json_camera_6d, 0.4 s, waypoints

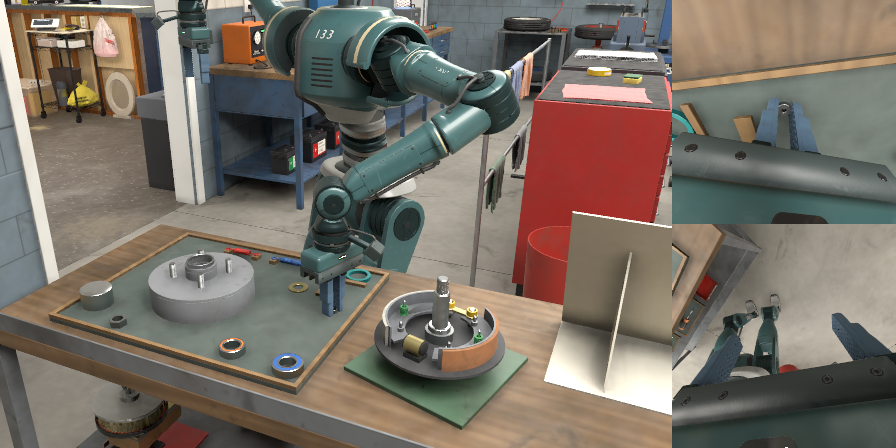R -357 -382 1573, 0 92 39, -51 -33 79, 110. L -6 148 1101, 0 92 39, -70 28 -65, 15. Base. Camera 1444, 0 -92 -39
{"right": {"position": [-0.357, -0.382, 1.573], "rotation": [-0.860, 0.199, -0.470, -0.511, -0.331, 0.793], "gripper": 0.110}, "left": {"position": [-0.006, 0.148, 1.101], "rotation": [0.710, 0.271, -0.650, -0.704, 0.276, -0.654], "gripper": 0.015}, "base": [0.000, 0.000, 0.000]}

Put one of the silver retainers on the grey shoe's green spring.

{"right": {"position": [-0.357, -0.382, 1.572], "rotation": [-0.860, 0.199, -0.470, -0.511, -0.332, 0.793], "gripper": 0.110}, "left": {"position": [0.000, 0.123, 1.083], "rotation": [0.713, 0.269, -0.648, -0.702, 0.277, -0.656], "gripper": 0.000}, "base": [0.000, 0.000, 0.000]}
